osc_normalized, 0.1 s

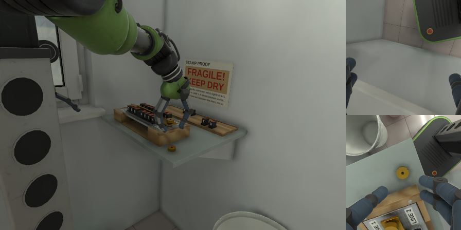R 215 -248 88, -2 2 -100, -74 67 3, 43, tips 0 -30 145, 12 30 147, -12 30 147. L 152 193 52, 32 -11 -94, -88 32 -34, 126, tips 0 75 145, 12 -74 147, -12 -74 147. Base. Camera -312 -472 309, 87 37 -31, 41 -91 4

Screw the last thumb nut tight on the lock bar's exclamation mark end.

[0.000, -0.001, -0.050, 0.000, 0.000, 0.000, 0.31, 0.000, 0.000, 0.000, 0.000, 0.000, 0.000, 0.000, 0.000, 0.000, 0.000, 0.000, 0.000, 0.000, 0.000, 0.000, -1.00, 0.000, 0.000, 0.000, 0.000, 0.000, 0.000, 0.000, 0.000, 0.000, 0.000, 0.000, 0.000]
